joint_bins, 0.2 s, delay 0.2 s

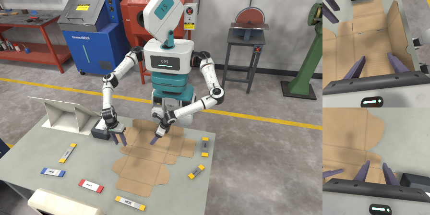R joints 78 19 -79 48 -98 85 28, 615 -175 862, 0 10 -100, 0 -100 -10, 50. L joints 75 28 -95 85 -84 53 -39, 487 4 819, 0 -48 -88, -100 0 0, 85. Torso joints 369. Base. Camera 1276 380 1869, -70 -27 -67, -30 95 -7

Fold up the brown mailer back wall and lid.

123 117 126 105 129 124 102 100 128 128 128 128 128 128 128 170 128 128 128 128
